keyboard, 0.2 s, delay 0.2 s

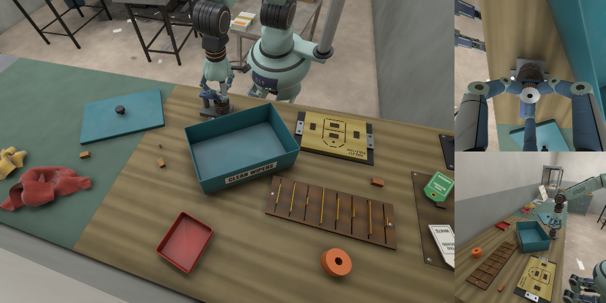R -55 526 573, 0 100 0, -66 0 -75, 25, tips 0 -21 132, 17 10 132, -17 10 132. Base. Camera 619, -5 84 54, 100 6 0

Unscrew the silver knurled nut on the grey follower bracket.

> q24 x15
